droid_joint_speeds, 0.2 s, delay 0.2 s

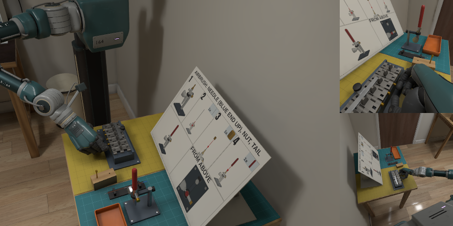R joints 98 75 -123 117 65 -19 68, 501 -180 28, 0 58 -81, 100 -1 0, 5, tips 18 33 106, 18 62 108, 7 43 74, -10 40 66, -22 39 60. Torso joints 604. Camera 1161 -407 703, -64 47 -61, 55 83 7

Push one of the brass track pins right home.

[-0.02, -0.02, 0.02, 0.00, -0.05, -0.01, 0.06, 0.95, 0.000, 0.000, 0.000, 0.000, 0.000, 0.000, 0.000, 0.000, 0.000, 0.000, 0.000, 0.000, 0.000, 0.000, 0.000, 0.000]
